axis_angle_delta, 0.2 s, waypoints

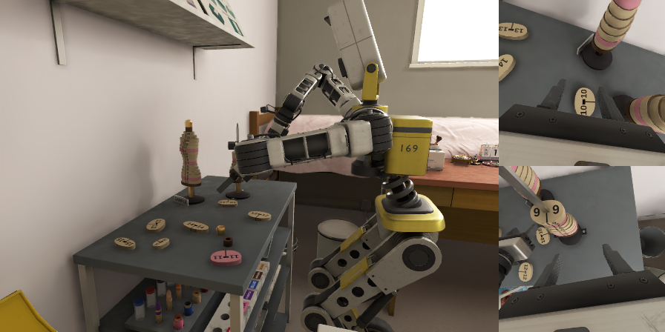R 405 -126 182, 49 5 -87, 11 -99 0, 75. L 505 66 77, 70 5 -71, 7 -100 0, 59. Base. Camera 128 1033 391, 27 -93 -23, -96 -28 0

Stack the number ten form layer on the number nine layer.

right position: -3.1 -4.3 -2.0; rotation: -0.13 0.91 0.39 9.8
left position: -0.8 -2.1 -1.0; rotation: 0.02 0.00 1.00 8.1; gripper: 6.0
base: 0.0 0.0 0.0
